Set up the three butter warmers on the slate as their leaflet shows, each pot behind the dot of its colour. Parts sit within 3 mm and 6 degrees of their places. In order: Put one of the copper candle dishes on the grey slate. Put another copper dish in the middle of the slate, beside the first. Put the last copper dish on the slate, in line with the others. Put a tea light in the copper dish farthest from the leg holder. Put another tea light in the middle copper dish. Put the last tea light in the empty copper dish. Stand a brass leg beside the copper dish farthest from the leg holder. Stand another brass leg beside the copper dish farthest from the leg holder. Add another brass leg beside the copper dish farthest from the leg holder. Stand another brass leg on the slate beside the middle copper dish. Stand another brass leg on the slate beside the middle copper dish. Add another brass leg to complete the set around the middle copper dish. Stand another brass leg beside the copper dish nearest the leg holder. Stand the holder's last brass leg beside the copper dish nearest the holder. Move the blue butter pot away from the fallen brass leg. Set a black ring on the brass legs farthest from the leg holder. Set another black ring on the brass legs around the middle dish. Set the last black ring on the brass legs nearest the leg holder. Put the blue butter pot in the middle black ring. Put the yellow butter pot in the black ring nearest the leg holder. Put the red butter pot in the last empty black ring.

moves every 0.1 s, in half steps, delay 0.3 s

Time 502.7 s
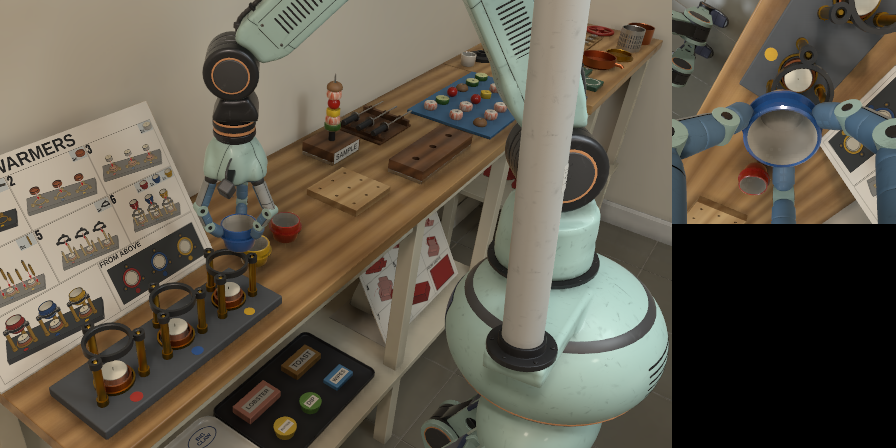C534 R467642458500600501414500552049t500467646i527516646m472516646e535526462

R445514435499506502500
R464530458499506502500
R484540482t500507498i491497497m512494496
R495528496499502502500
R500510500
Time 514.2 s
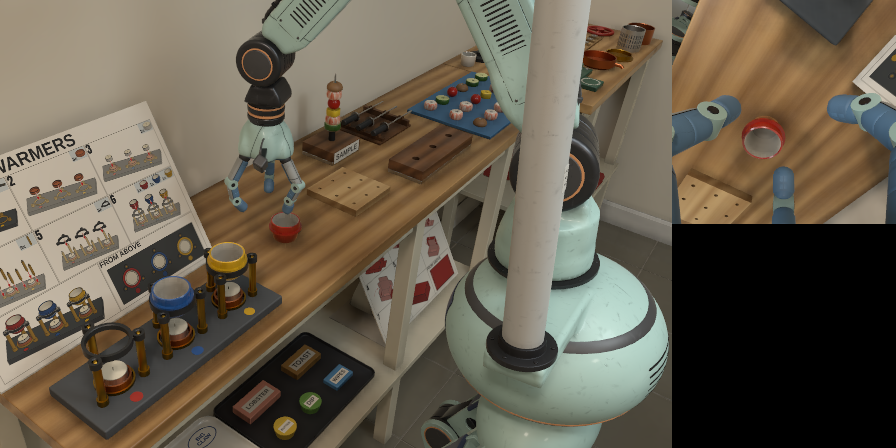C534 R479651495500600499414500551070t500457646i538521646m463521646e537528476

R510560526502494501500
R504550511
R502530501
R500510500
hold
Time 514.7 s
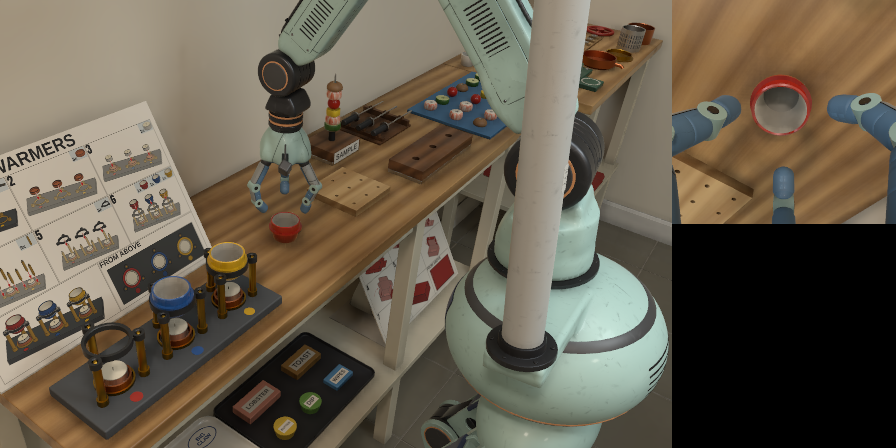C534 R485664511500600500411500545070t500457646i538521646m463521646e532533486

hold
R501508498500514500500
R501516498498528499500
R500524500498526499500
R502528501500514500500
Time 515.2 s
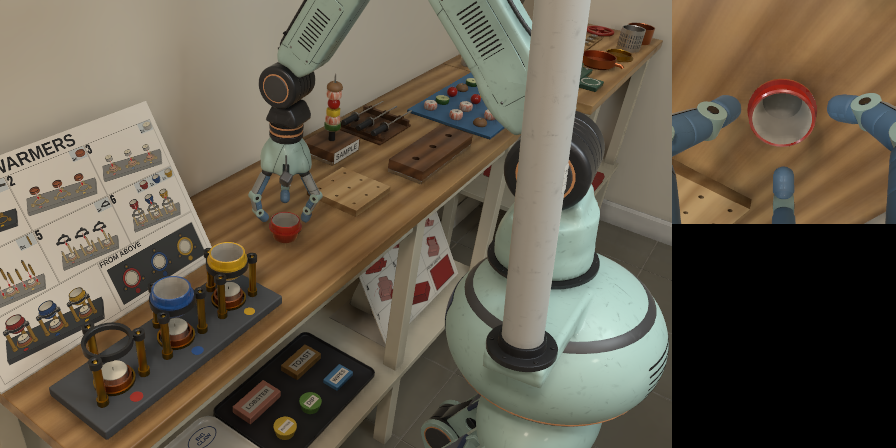C534 R485668512499600500411499546070t500457646i538521646m463521646e530535487

R500518500
R500506500
hold
hold
Rt500510500i491495500m509495500
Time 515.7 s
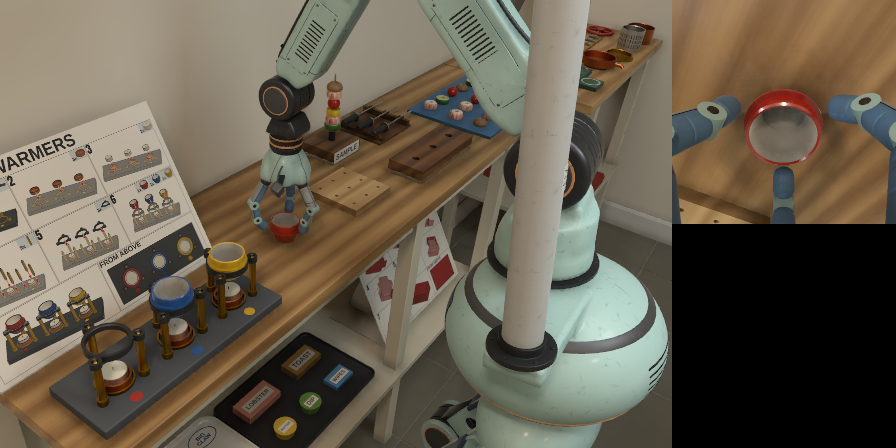C534 R485673512500600500419500559070t500457646i538521646m463521646e527538489

Rt500503500i496498500m504498500
Rt500503500m503499500
Rt500504500i496498500m504498500
Rt500504500
Rt500504500m504498500
hold
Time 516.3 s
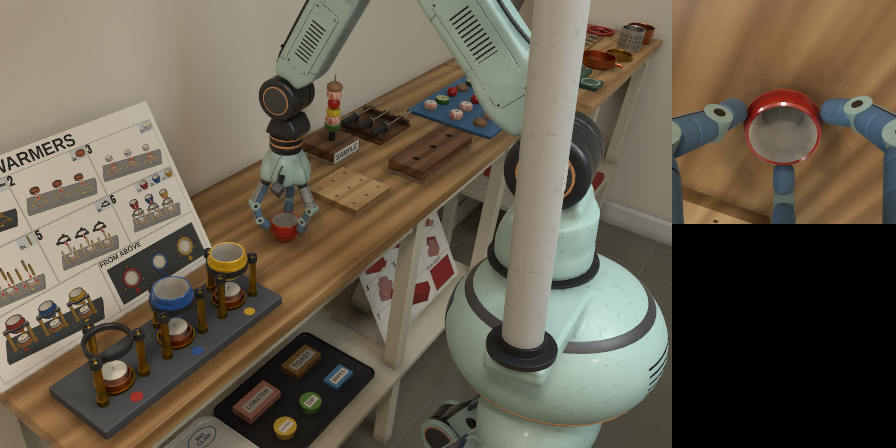C534 R485673512500600500419500559060t500462646i533519646m467519646e527538489

Rt500507498i493496498m509495497
Rt500511496i486492495m515491494
Rt500512496i485491494m516490494
R500486500i486492495m514491495
R500462497
R496434492m514491495
